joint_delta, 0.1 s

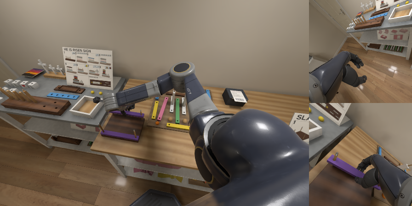R joints 24 87 -107 84 53 -84 115, 566 -157 71, 2 2 -100, 69 -72 0, 18, tips 16 29 125, 24 62 126, 7 63 125, -10 43 55, -22 42 51. L joints 87 57 -49 118 59 -102 13, 386 411 221, 0 0 -100, -99 -17 0, 32, tips 15 -23 124, 23 -70 125, 7 -70 125, -10 -40 66, -22 -39 59. Torso joints 577. Base. Head -34 46. Camera 100 -44 619, 57 -39 -72, -56 -83 0

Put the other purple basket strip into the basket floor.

R495471485485474515511485t504531488i497483493m499487494r500500500l500500500 L500500500500500500500501t500500500i500500500m500500500r500500500l501500499 B500500500
